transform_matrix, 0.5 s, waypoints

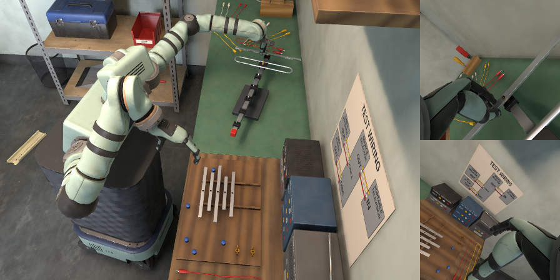R 483 -263 455, 0 0 -100, 100 0 0, 81, tips 13 -10 103, 18 89 104, 3 90 105. L 528 690 116, 2 3 -100, -8 -100 -3, 6, tips 13 -29 105, 18 -48 105, 3 -48 106. Base. Camera 726 -758 1134, -20 62 -76, 95 30 -1
right matrix: 0.002 1.000 -0.003 0.483 1.000 -0.002 0.001 -0.263 0.001 -0.003 -1.000 0.455; gripper: 0.081; thumb: 0.013 -0.010 0.103; index: 0.018 0.089 0.104; middle: 0.003 0.090 0.105
left matrix: 0.997 -0.075 0.024 0.528 -0.076 -0.997 0.030 0.690 0.021 -0.032 -0.999 0.116; gripper: 0.006; thumb: 0.013 -0.029 0.105; index: 0.018 -0.048 0.105; middle: 0.003 -0.048 0.106
base: 0.000 0.000 0.000

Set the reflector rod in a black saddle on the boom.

right matrix: 0.002 1.000 -0.003 0.483 1.000 -0.002 0.003 -0.263 0.003 -0.003 -1.000 0.455
left matrix: 0.997 -0.075 0.020 0.527 -0.076 -0.996 0.038 0.689 0.017 -0.039 -0.999 0.109; gripper: 0.000; thumb: 0.014 -0.050 0.097; index: 0.017 -0.035 0.100; middle: 0.004 -0.039 0.101
